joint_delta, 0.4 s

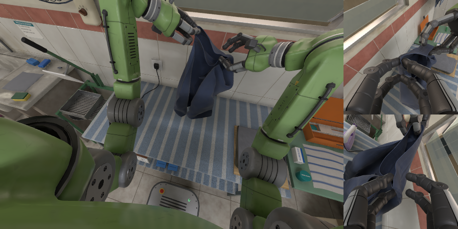R joints 5 0 81 72 90 -123 54, 569 -51 1369, 58 69 -44, 65 -7 75, 21, tips 18 -20 146, 18 17 145, -18 17 146, -18 -17 146. L joints 8 19 81 58 104 -141 110, 577 81 1416, 53 -65 -54, -84 -51 -20, 0, tips 18 8 148, 18 -7 148, -18 -4 147, -18 5 147. Torso joints 795. Base. Camera 102 20 1630, 53 15 -83, 27 -96 0

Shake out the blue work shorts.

R499500500500498501500532t500485501i500518501m500518501r500481501 L501500501500501500500500t500466477i500546464m500543465r500457466 B500500500
